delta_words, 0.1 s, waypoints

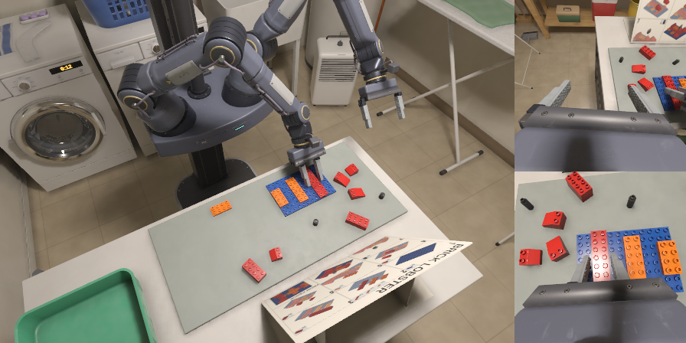R 164 865 592, 28 79 -55, -89 0 -46, 39. L 395 745 738, 25 64 -72, -94 0 -33, 110. Base. Camera 1748, -2 81 59, 100 2 0

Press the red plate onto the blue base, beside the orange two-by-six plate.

R right 0 tipaway 0 L right 0 tipaway 0 B500499500
